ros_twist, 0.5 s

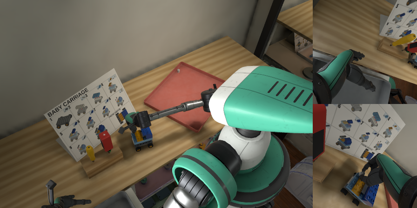R 511 84 109, 1 -1 -100, 98 -22 1, 3, tips 16 33 124, 17 58 125, 6 45 63, -10 43 56, -22 41 51. L 382 479 151, -20 -74 -64, -77 -29 57, 96, tips 15 12 123, 21 -106 124, 4 -106 125, -13 -107 122, -28 -104 102. Base. Camera -112 535 1225, 45 -45 -77, -71 -70 0

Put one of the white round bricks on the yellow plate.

right_twist: {linear: {x: 0.001, y: 0.000, z: -0.002}, angular: {x: 0.00, y: 0.00, z: 0.00}}
right_gripper: {position: 0.000}
right_thumb: {thumb_x: 0.003, thumb_y: 0.000, thumb_z: -0.002}
right_index: {index_x: 0.000, index_y: 0.000, index_z: 0.000}
right_middle: {middle_x: 0.000, middle_y: 0.000, middle_z: 0.000}
right_ring: {ring_x: 0.000, ring_y: 0.000, ring_z: 0.000}
right_little: {little_x: 0.000, little_y: 0.000, little_z: 0.000}
left_twist: {linear: {x: 0.000, y: 0.000, z: 0.000}, angular: {x: 0.00, y: 0.00, z: 0.00}}
left_gripper: {position: 0.096}
left_thumb: {thumb_x: 0.000, thumb_y: 0.000, thumb_z: 0.000}
left_index: {index_x: 0.000, index_y: 0.000, index_z: 0.000}
left_middle: {middle_x: 0.000, middle_y: 0.000, middle_z: 0.000}
left_ring: {ring_x: 0.000, ring_y: 0.000, ring_z: 0.000}
left_little: {little_x: 0.000, little_y: 0.000, little_z: 0.000}
cmd_vel: {linear: {x: 0.000, y: 0.000}, angular: {z: 0.000}}
